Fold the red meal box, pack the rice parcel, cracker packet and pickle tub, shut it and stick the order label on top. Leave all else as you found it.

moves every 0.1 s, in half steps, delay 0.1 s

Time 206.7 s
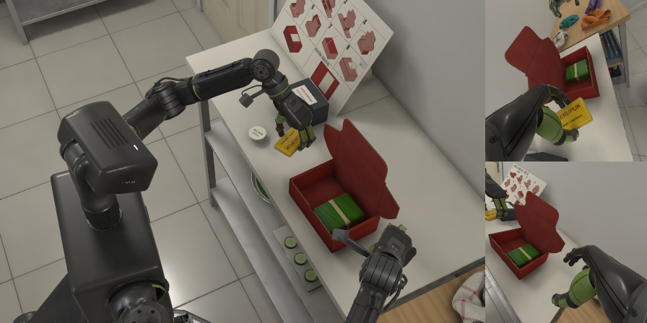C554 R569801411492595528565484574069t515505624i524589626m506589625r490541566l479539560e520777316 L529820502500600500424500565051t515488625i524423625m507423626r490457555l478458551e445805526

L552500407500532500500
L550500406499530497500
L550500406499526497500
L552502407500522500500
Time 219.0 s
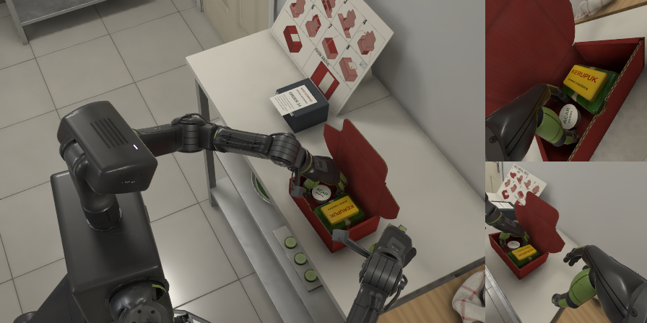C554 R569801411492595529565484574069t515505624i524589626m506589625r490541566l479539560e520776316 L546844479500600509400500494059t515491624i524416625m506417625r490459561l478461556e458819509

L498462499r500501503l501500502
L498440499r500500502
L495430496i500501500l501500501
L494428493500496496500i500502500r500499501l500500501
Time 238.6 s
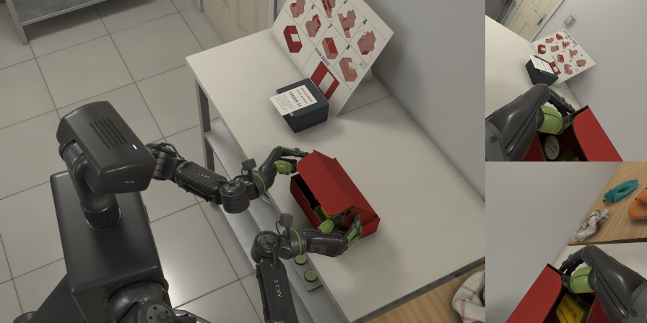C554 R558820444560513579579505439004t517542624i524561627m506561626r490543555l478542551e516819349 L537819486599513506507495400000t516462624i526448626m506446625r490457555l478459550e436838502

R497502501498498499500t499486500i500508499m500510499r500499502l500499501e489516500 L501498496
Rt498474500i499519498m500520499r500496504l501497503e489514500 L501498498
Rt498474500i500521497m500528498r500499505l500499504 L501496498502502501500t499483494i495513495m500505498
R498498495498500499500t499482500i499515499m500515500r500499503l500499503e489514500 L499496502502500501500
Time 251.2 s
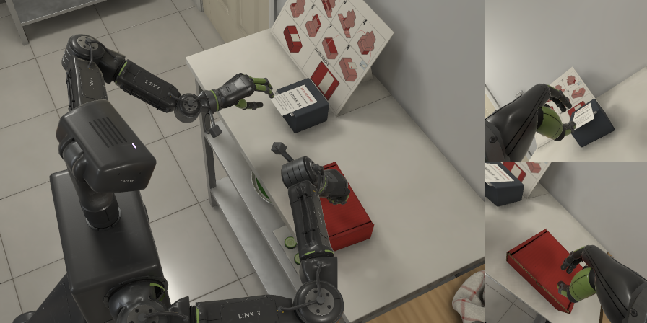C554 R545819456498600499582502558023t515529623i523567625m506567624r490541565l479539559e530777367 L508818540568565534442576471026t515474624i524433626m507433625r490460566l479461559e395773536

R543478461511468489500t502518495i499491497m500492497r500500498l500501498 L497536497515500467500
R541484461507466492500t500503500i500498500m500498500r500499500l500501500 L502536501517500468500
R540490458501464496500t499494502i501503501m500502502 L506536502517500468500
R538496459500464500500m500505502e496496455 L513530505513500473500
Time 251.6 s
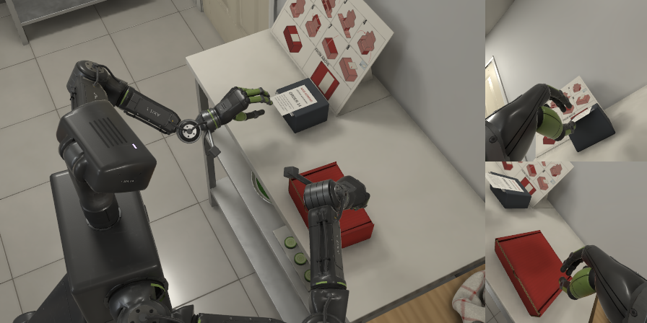C554 R555815447505600506565492576012t516536622i523563624m506563624r491540565l479539559e530777351 L509826540581543541462591481026t515474624i524433626m507433625r490460566l479461559e394792533

R537496461500464500500e496498466 L526520510508502484500
R534496462497464501500t500498500e496500473 L535510514506500491500
R529498464497464503500 L536502517
R522498472497470503500 L529500514
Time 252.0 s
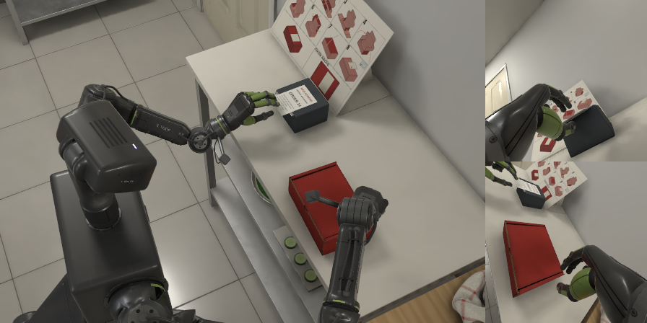C554 R563815439503600505542494591025t515527625i524567625m506567625r491540566l479539560e529777343 L515830543585531543473595486026t515474624i524433626m507433625r490460566l479461559e397808528

hold
R500498496500496500500 L500496500
hold
L499496497
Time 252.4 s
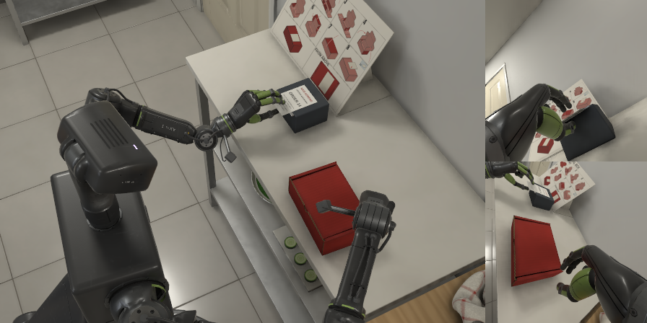C554 R565814437502600504532495594025t515527624i524567625m506567625r491540566l479539560e529778343 L518830545585531543473595486026t515474624i524433626m507433625r490460566l479461559e400811528

Lt500495500i500506500m500505500
hold
Li500506500m500505500
Lt500496500i500506500m500505500
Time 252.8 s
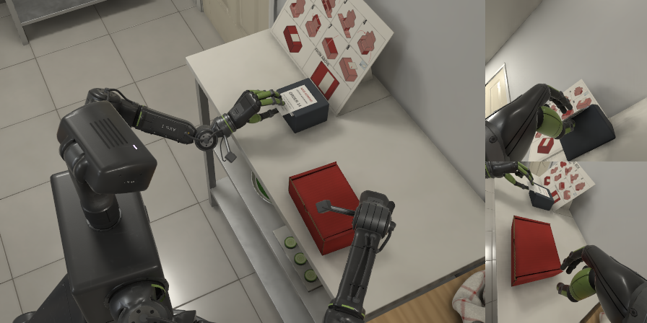C554 R565814437502600504533495594025t515527624i524567625m506567625r491540566l479539560e529778343 L518830545585531543473595486018t515470624i524438626m507437625r490460566l479461559e400811528

Lt500496500i500506500m500505500
Lt500496500i500506500m500505500
Lt500496500i500507500m500505500
Lt500496500i500506500m500505500
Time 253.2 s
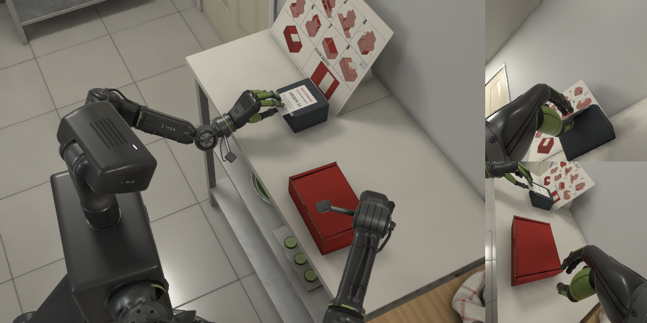C554 R565814437502600504533495594025t515527624i524567625m506567625r491540566l479539560e529778343 L518830545585531543473595486007t515465624i524444626m507443625r490460566l479461559e400811528

Lt500496500m500505500
Lt500496500m500505500
Lt500495500
Lt500494500m500501500
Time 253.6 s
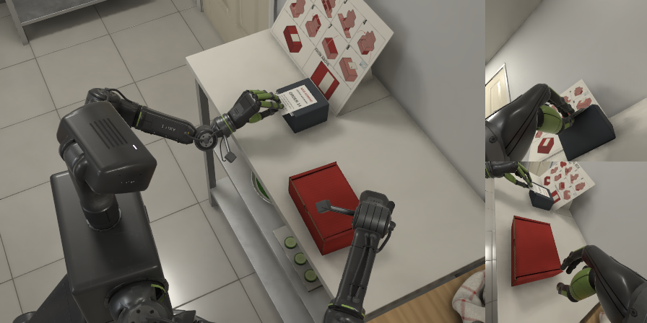C554 R565814437502600504533495594025t515527624i524567625m506567625r491540566l479539560e529778343 L518830545585531543473595486000t515463625i525448626m507448626r490460566l479461559e400811528

L499490497t500495498i499506498m499503498
L499474497t501491496i498508497m499505497r500500498l500500498
L499458491t501488495i497509497m499507496r500500497
L497444480499500504500l501500497
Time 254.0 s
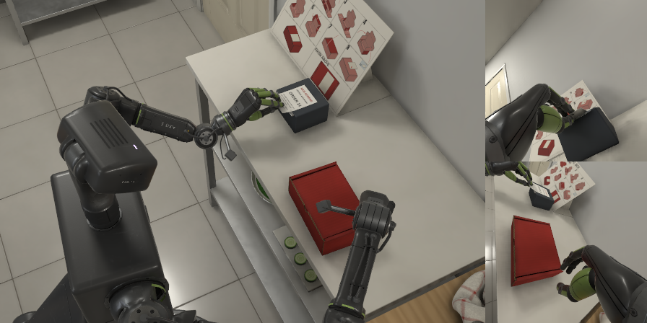C554 R566815437502600504533495594025t515527624i524567625m506567625r491540566l479539560e529778343 L518827545585531543473595486000t515462625i525450626m506449625r490460565l479461558e399810528

L500436463498500506500r500500497
L508434447497500507500r500500497l501499498e504472512
L512444449495506513500i499505498l500500498
L509462471495518517500r500500497l500500498
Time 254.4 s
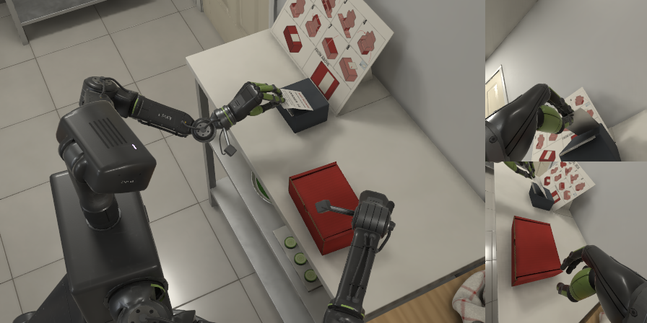C554 R565814437502600504533495594025t515527624i524567625m506567625r491540566l479539560e529778343 L519814536583536542468593484000t515461624i524451625m506450625r491460561l479460555e399804531

L505474487494526521500
L505478487493528523500r499500497l500499498
R497496497 L509476478495526524500
L515476467494524526500
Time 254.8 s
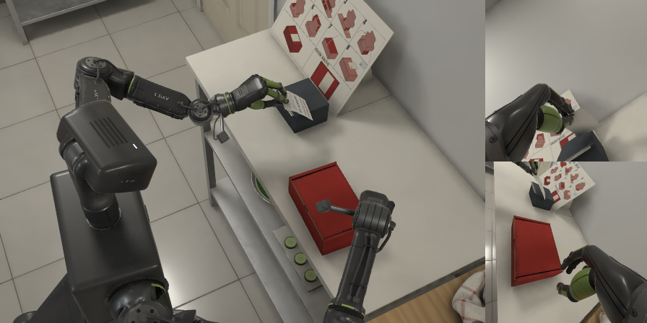C554 R565815437502600504533495594025t515527624i524567625m506567625r491540566l479539560e529778343 L521810533583549527453587487000t515461624i524451625m506449625r490460559l479460553e397790535

L523478453493520523500i498506498r500499499l500499498
L531480439494512519500
L537486429495504517500
L544492416496494516500t501488496m499505498r500499499
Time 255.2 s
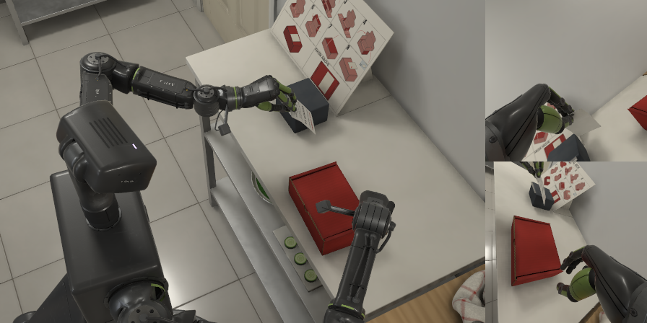C554 R565814437502600504533495594025t515527624i524567625m506567625r491540566l479539560e529778343 L527806521575565512436576490000t515461624i524451625m506449625r490459557l478459551e401788536

L546496406497486512500
L543498403500482506500e615574475
L536500409501480498500r500498499e610574462
L517504425505484483500e571572457
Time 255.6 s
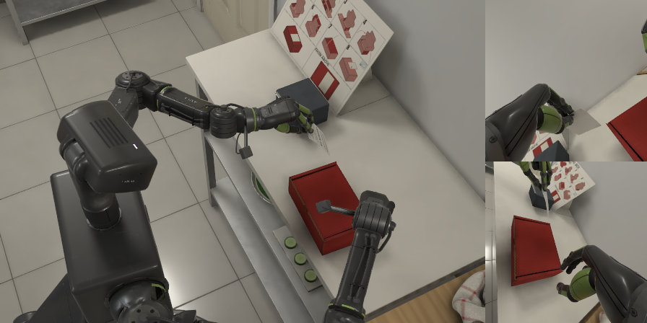C554 R565814437502600504533495594025t515527624i524567625m506567625r491540566l479539560e529778343 L537806501568571518431571483000t515461624i524451625m506449625r490458556l478459551e422801533

L495510442509488471500
L487516441511492468500
L489520429510494470500
L498524413508494473500
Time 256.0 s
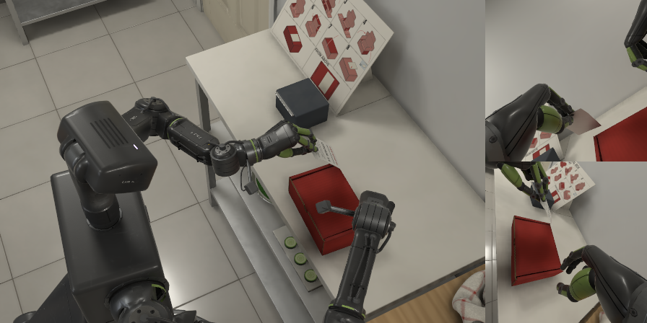C554 R565814437502600504533495594025t515527624i524567625m506567625r491540566l479539560e529778342 L537808487579555528448584482000t515461624i524451625m506449625r490457556l478459551e432817524

L506526403506494479500e540568421
L510524399506496485500e546556422
L510520405504498491500e542544426
L506512442
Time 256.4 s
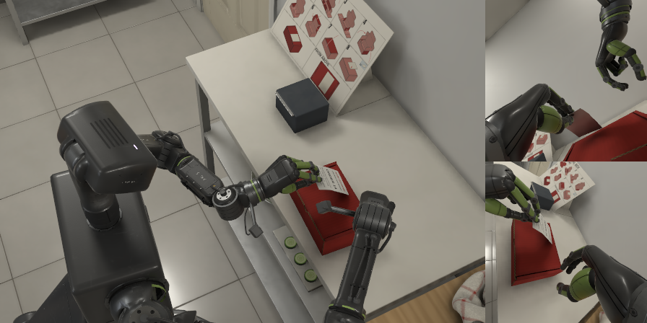C554 R566815437502600504533495594025t515527624i524567625m506567625r491540566l479539560e529778343 L539814466585542533461591485000t515461624i524451625m506449625r490457556l478459551e439832507

L501502481501500498500
hold
hold
hold
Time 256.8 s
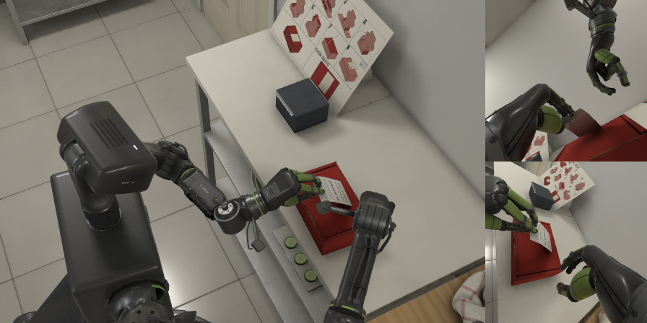C554 R565814437502600505533495594025t515527624i524567625m506567625r491540566l479539560e529778343 L540815461585541534462591485000t515461624i524451625m506449625r490457556l478459551e443836501

hold
L497498501
hold
hold
L497498501
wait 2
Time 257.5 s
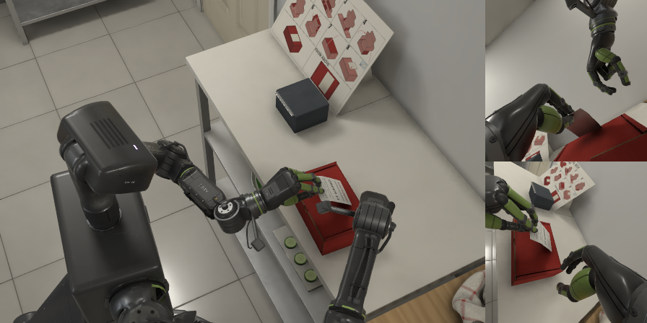C554 R565814437502600505533495594025t515527624i524567625m506567625r491540566l479539560e529778343 L540815462585541533462591485000t515461624i524451625m506449625r490457556l478459551e442835502

L500502500501498492500
L501508498503496482500
L500510496502496479500
L498510495502496479500
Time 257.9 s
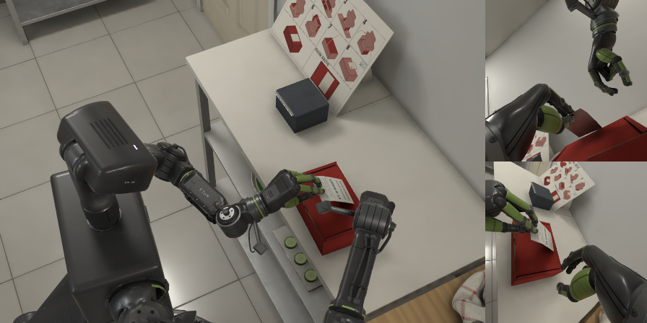C554 R565814437502600505533495594025t515527624i524567625m506567625r491540566l479539560e529778343 L540816462587533536470594486000t515461624i524451625m506449625r490457556l478459551e442836500

L499508497502496479500
L499508497503498482500
L499504497503498488500
hold
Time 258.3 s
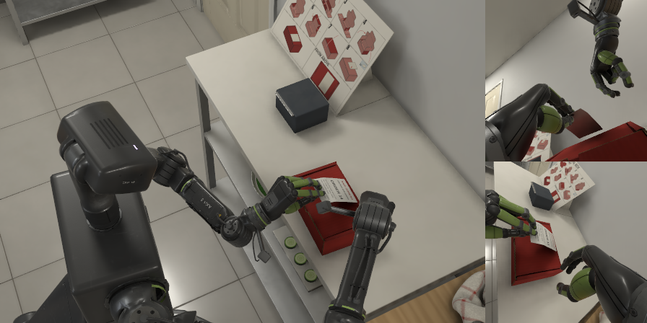C554 R565814437502600505533495594025t515527624i524567625m506567625r491540566l479539560e529778343 L541817461590520538484598487000t515461624i524451625m506449625r490457556l478459551e441838498

hold
hold
R491500533500494500500 L498508499499500504500
R487502566500488500500 L497518501494500509500
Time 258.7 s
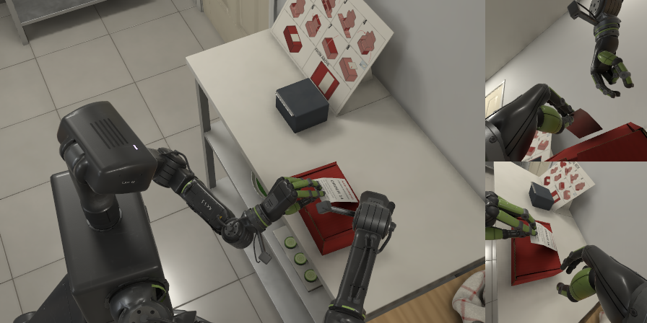C554 R566814437502600505532495595025t515527624i524567625m506567625r491540566l479539560e529778343 L541817461590519539485598487000t515461624i524451625m506449625r490457556l478459551e441839497

R482506579500488500500 L497518503492500516500
R481508576500492500500 L497512503490502524500
R478512573501494498500 L496510500489502528500e500498504
R475518570501496498500 L496508499487502527500e505496504
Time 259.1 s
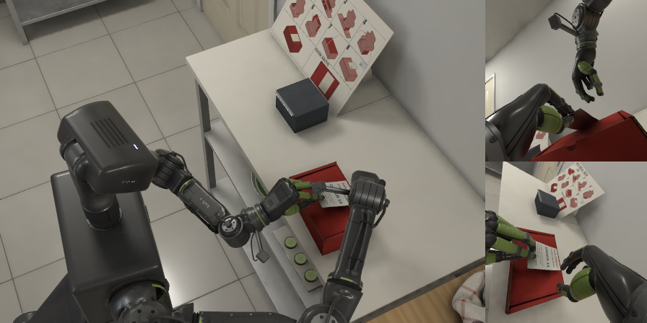C554 R562816454501600505525495597025t515527624i524567625m506567625r491540566l479539560e530779357 L540822462587534536471594481000t515461624i524451625m506449625r490457556l478459551e440839497

R474528565 L498504499487502527500
R477534558 L500502500490502526500
R486532535e494510532 L498502499493500517500
R494526510
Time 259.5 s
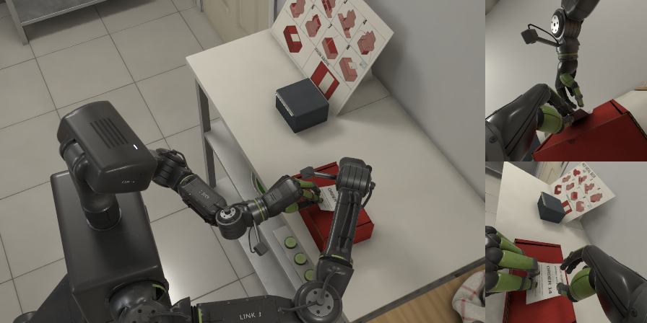C554 R557823468501600504523495597025t515527624i524567625m506567625r491540566l479539560e529781370 L540825461579553531453584473000t515461624i524451625m506449625r490457556l478459551e441839497

R499522497 L499498497500500500500
R497522497
R499522497
R499524497
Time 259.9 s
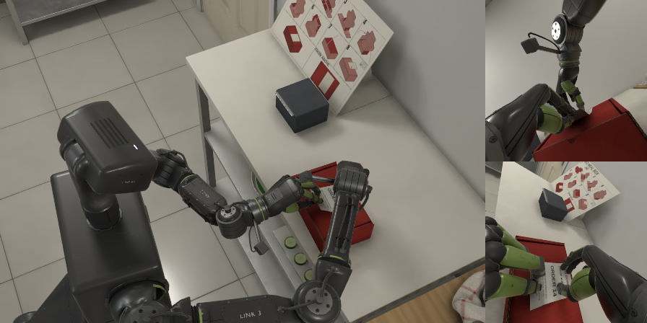C554 R557828468501600505523495597026t515526624i524567625m506567625r491540566l479539560e528783371 L540825461578554531452584473000t514462624i524452625m506449625r490457556l478459551e441839497

R499524497
hold
Lt502486495m500506497
Rt500501501
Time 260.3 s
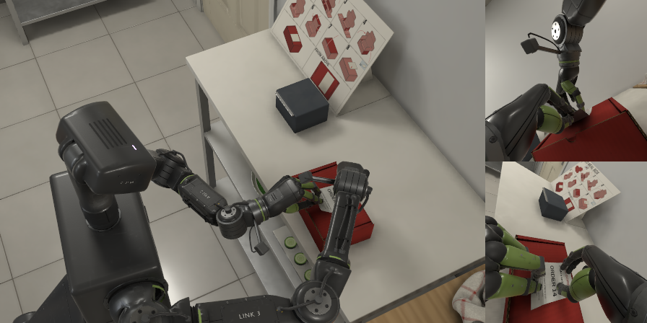C554 R557828468501600505524495597025t515526624i524567625m506567625r491540566l479539560e528784371 L540825461578555531452584473000t514462625i524452625m506449626r490457556l478459551e441839497

Lt501490497i498504499m500504498
L494492498t500497499i499501499m500501499
L494490498t500501500i500499501m500499500
Rt499501500 L494488498t500503500i501495502m500496500
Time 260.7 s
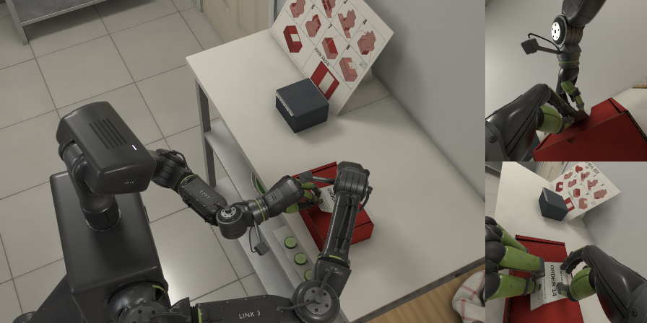C554 R557828468501600505524495597025t516527625i524567625m506567625r491540566l479539560e528784371 L540825461578555531452584473000t514464625i523453625m506449625r490457556l478459551e441839497

L494488498t500503499i502491502m499494500
L487486495496500505500t500511498i501482501m499485500r500502504l500500503
Rm501500501 L479484494494502510500t500510498m500488500l500501503
L474482490492502514500t500508498i499489499r500502507l501502506
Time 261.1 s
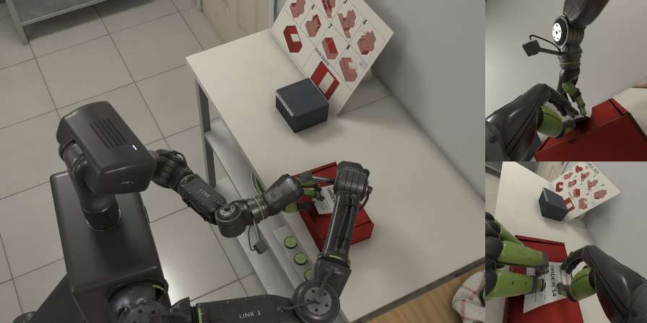C554 R557828468501600505524495597025t517526625i524567625m506567625r491540566l479539560e528784371 L539824461576557530450582472020t515474625i525440626m505439625r490458558l478459552e442839497

Rt496501500 L472484489494502515500i499496499m501497500r500501504l500501504
Lr500500504l500500503
Rt494500500 L489494496499500504500t499502499r500500502l500500502
Rt493500500m499500500 Lt499500500r500500502
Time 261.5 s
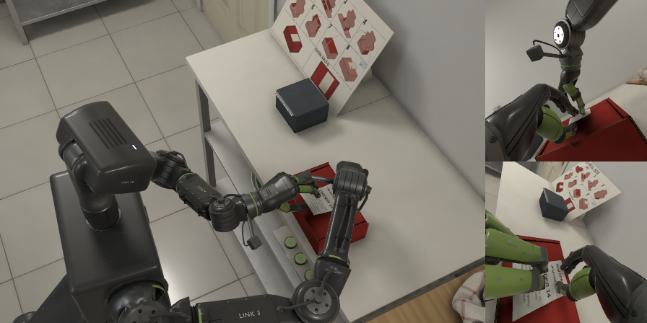C554 R557829469501600505524495597024t518528624i524567625m507567626r491540566l479539560e528784371 L535822460572563527444577470030t516479623i524433625m506434625r490459563l478460557e442839496

L498498499t499494501r500500502
Rt493499500 Ll500500501
Rm500500499 Lt500495501r500501501
Rt493498500 L504500500
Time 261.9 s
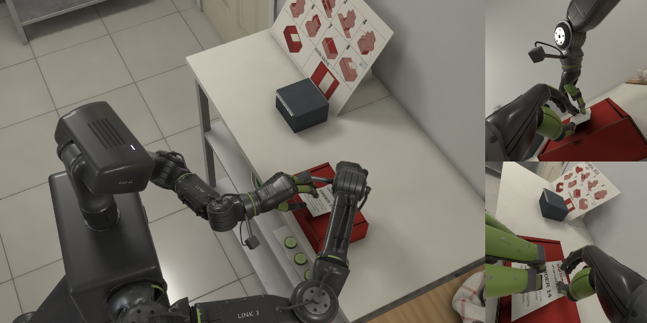C554 R556829469501600505524495597023t517528624i524567625m506567626r491540566l479539560e528784371 L534822459572564527443576469026t515474624i524433625m506434625r490459565l478460559e442839496

Rt492498500 Ll501501501
L503500499
Rt492497501 L503500499
Rt492497501
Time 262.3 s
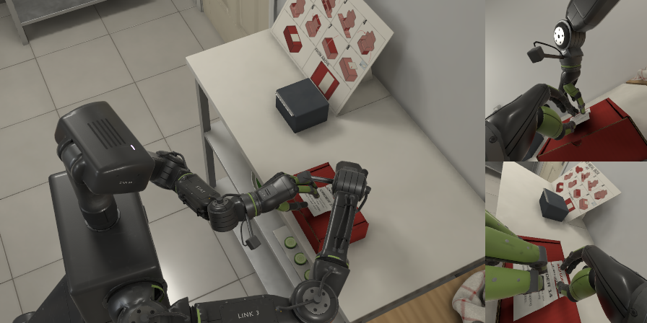C554 R556829469501600505524495597023t516528624i524567625m506567625r491540566l479539560e528784371 L535822459572564527443576469025t515473625i524433625m506434625r490460566l479461560e442839496

hold
Rt491496500
Rt491496500 L498500499
L494498498
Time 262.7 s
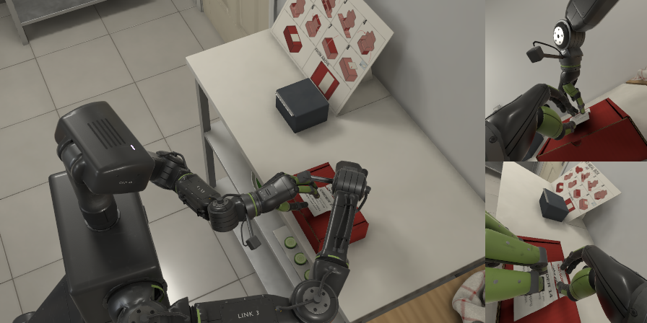C554 R556829469501600505524495597023t516528624i524567625m506567625r491540566l479539560e528784371 L535822459572564527443576469025t515473625i524433625m506434625r490460566l479461560e442839495

R505520493t491496500 L491498496i500501500
L489498496
Rt491496500 L489498496
Rt491495500
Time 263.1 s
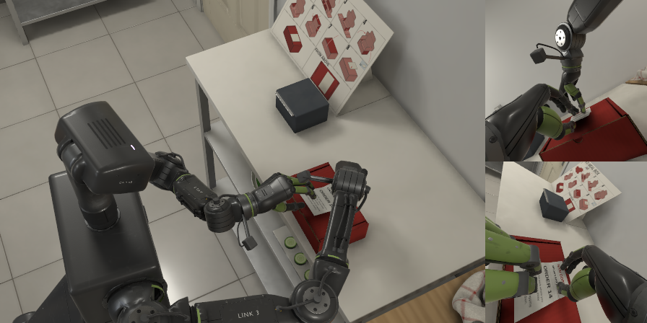C554 R556829469501600505524495597024t515528624i524567625m506567625r491540566l479539560e528784371 L532822459572564527443576469024t515473625i524434625m506434625r490460566l479461560e441840495

L500500500
hold
hold
Rt491495501 L488488530504514506500t500509500i500490500m500491500e480472555
R505516493 L476474559506526511500t500518500i500482500m500482500e459444604
